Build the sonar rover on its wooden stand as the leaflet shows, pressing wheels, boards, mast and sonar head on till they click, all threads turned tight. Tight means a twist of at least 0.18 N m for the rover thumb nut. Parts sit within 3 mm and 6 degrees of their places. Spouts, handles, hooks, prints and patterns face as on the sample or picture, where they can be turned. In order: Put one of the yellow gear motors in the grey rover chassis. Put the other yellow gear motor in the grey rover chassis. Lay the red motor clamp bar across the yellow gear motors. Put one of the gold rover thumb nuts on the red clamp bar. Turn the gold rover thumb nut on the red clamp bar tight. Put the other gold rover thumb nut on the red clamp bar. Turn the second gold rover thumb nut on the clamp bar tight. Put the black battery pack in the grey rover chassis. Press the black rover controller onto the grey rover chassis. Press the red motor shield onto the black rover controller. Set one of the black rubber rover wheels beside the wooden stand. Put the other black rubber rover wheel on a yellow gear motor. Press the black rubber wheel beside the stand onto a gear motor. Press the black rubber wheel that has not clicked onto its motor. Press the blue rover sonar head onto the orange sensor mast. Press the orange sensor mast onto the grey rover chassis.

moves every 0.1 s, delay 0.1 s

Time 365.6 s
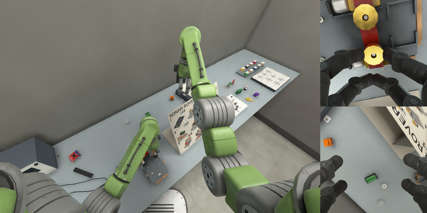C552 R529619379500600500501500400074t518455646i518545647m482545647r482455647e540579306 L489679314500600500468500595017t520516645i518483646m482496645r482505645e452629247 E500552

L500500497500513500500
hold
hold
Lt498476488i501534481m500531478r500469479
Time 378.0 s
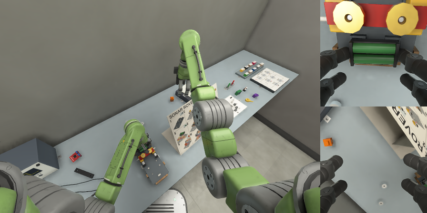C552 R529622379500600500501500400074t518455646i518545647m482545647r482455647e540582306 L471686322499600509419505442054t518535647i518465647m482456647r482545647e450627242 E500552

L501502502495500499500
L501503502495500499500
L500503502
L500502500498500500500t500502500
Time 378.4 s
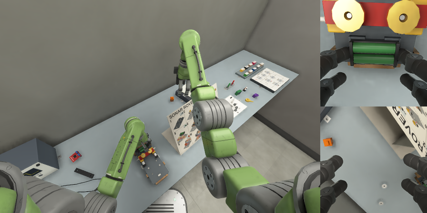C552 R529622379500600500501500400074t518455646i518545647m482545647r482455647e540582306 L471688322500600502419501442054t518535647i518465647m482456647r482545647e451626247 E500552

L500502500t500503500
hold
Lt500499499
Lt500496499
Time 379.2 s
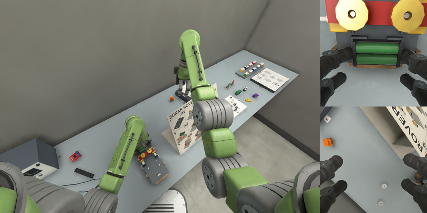C552 R529622379500600500501500400074t518455646i518545647m482545647r482455647e540582306 L471688323501600501419501441056t519540646i518468647m482456647r482545647e451626247 E500552

Lt500502500i500499500m500499500r500501500
Lm500501500r500499500
Lm500502500r500498500
Lm500503500r500496500
Lr500497500
Lm500502500
hold
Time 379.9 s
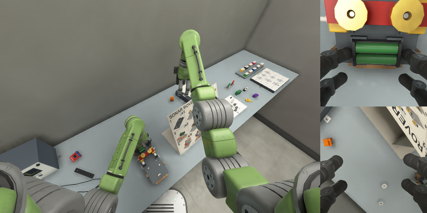C552 R529622379500600500501500400074t518455646i518545647m482545647r482455647e540582306 L471688323501600501419501441059t519542646i518466647m482458647r482542647e451626247 E500552

R500499499500501500500t500503501i500498500m500498500r500502500 L500500498
R500499499500507500500t500505501i500495500m500495500r500505500 L500495498
R500499499500516500500t500505500 L500488498
R500499498500527500500t500504500i500496500m500495500r500504500e500499500 L499481499501499500500e500498501
R501499498500535500500t500506499i500492499m500492499r500508499 L498476500500497500500i500499500
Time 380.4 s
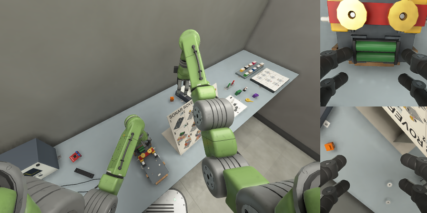C552 R529621379500600499480500402064t518460647i518541647m482541647r482460647e540580306 L471684322500600501419501441060t519542646i518466647m482458647r482542647e451625247 E500552

R500499498501540500500t500501500i500498500m500498500r500501500e500502502 L492472502500492500500i500494500
R500499499501542500500 L485469505500486500500i500492500
R500500499500542500500e500502502 L479468506499478500500e500488509
R500500499500542500500e500502503 L475469507499474500500e500493512
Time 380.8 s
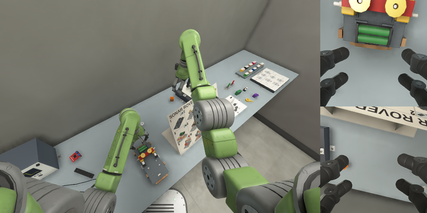C552 R529621379500600500429500429060t518461647i518538647m482538647r482462647e540580306 L465672324501600501432501427066t519542646i518460647m482458647r482542647e451620248 E500552

R500499499500542500500i500501500e500503502 L478474507499478501500e500494511
R500499499500542500500e500502501 L484482505499486501500e500495509
R501499498500542500500 L493491502500493501500
R500500498500542500500e500498501 L498497500
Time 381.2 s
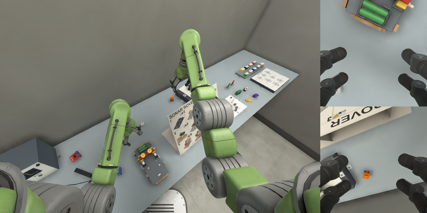C552 R529621379500600500402500481061t518461647i518539647m482538647r482461647e540581306 L458664327500600500450500413067t519542646i518459647m482458647r482542647e451619251 E500552

R501499498500542500500e500501502 L500499498500500500500
R500499499500543500500e500503503
R500499499500543500500
R500500499500542500500e500498500
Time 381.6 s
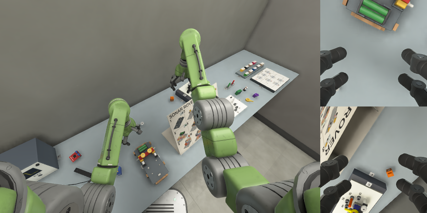C552 R529621379500600500409500541061t518461647i518539647m482538647r482461647e540580306 L458663326500600500451500413067t519542646i518459647m482458647r482542647e451618251 E500552

R500499499500542500500e500500500
R500499498500542500500e500501500
R501499498500542500500e500500500
R501500498500542500500e500501500
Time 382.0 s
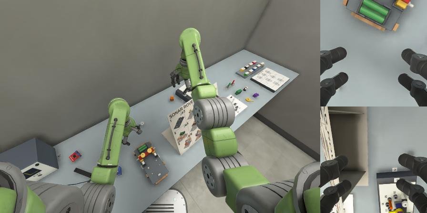C552 R529620379500600499447500585061t518461647i518539647m482538647r482461647e540580306 L458663326500600500450500413067t519542646i518459647m482458647r482542647e451618251 E500552

R501499499500541500500e500500500
R500499499500538500500e500500501
R500499499500530500500
R500500499500521500500e500500500
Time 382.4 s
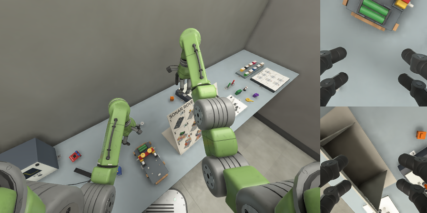C552 R529621379500600499493501600061t518461647i518539647m482538647r482461647e540579306 L458663326500600500450500413067t519542646i518459647m482458647r482542647e451618251 E500552

R500499499501511500500
hold
hold
hold
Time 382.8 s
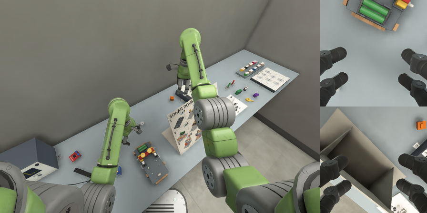C552 R529620379500600500507500600061t518461647i518539647m482538647r482461647e540579306 L458663326500600500450500413067t519542646i518459647m482458647r482542647e451618251 E500552

hold
B498504503
B495511509
B491519516
B488527522
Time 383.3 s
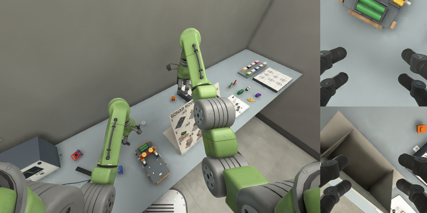C552 R529621379499600500507500600061t518461647i518539647m482538647r482461647e538579305 L457662326499600500450500413067t519542646i518459647m482458647r482542647e449618250 E500552

B484535528
B481542534
B478548539
B475553544
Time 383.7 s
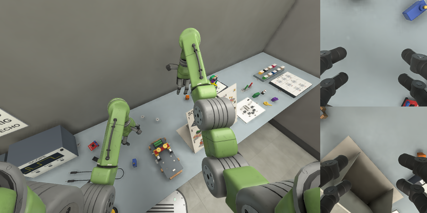C552 R529620379500600500507500600061t518461647i518539647m482538647r482461647e543579305 L458663326500600500450500413067t519542646i518459647m482458647r482542647e453618252 E500552

B473557547
B471560550
R499498497 B470563552
B468565554
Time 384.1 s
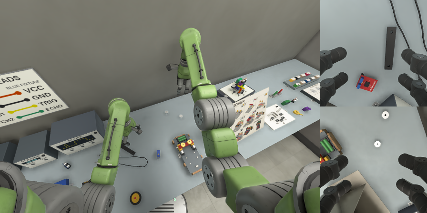C552 R529620379500600500507500600061t518461647i518539647m482538647r482461647e540579305 L458663326500600500450500413067t519542646i518459647m482458647r482542647e451618250 E500552

B469565554
B469565554
B469564553
B470562551
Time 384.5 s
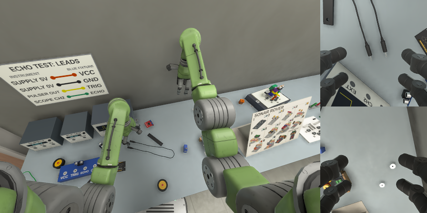C552 R530620379500600500507500600061t518461647i518539647m482538647r482461647e541579305 L459663326500600500450500413067t519542646i518459647m482458647r482542647e452618251 E500552

B472558549
B475553545
B477548540
B480543534
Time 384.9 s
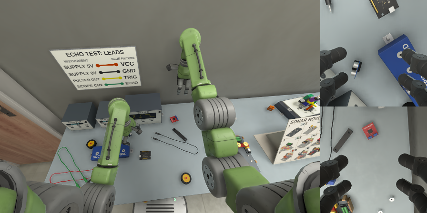C552 R530620379500600500507500600061t518461647i518539647m482538647r482461647e542579306 L459663327500600500450500413067t519542646i518459647m482458647r482542647e453618252 E500552

B484536529
B488529524
B491521518
B494513511
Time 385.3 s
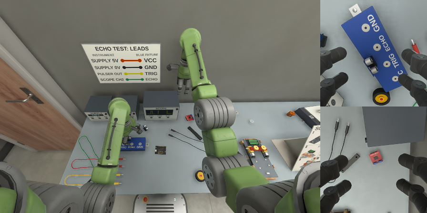C552 R530620380500600500507500600061t518461647i518539647m482538647r482461647e543579306 L459663327500600500450500413067t519542646i518459647m482458647r482542647e454618253 E500552

hold
hold
hold
hold
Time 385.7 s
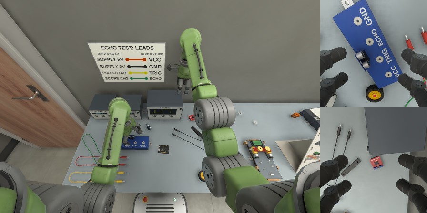C552 R530620379500600500507500600061t518461647i518539647m482538647r482461647e540579306 L459663327500600500450500413067t519542646i518459647m482458647r482542647e451618252 E500552

hold
hold
R496505491 L496502508
R494514484 L494506520
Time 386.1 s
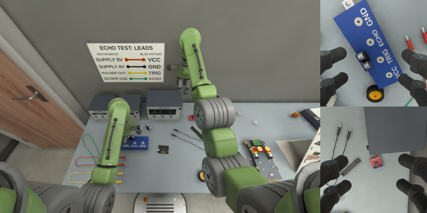C552 R529621378500600500507500600061t518461647i518539647m482538647r482461647e540580305 L458663328500600500450500413067t519542646i518459647m482458647r482542647e452618253 E500552

R492526476 L487511532
R489532470 L478515538
R487536464 L463516531
R485537462 L451515519
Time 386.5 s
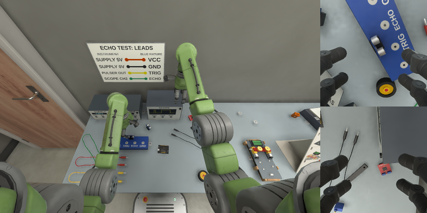C552 R524633367500600501507499600061t518461647i518539647m482538647r482461647e539591293 L449669341500600499450499413067t519542646i518459647m482458647r482542647e450620265 E500552

R485537461 L446514508
R485537461e499531469 L449513503e492504505
R486538462 L460511500
R486539463 L472507500
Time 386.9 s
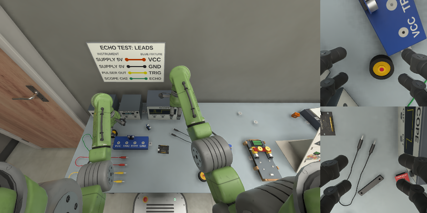C552 R519648352500600501507499600061t518461647i518539647m482538647r482461647e540603279 L429674344501600500450500413067t519542646i518459647m482458647r482542647e445621269 E500552

R487538464 L486503500
R487538463
R487538463
R486537463
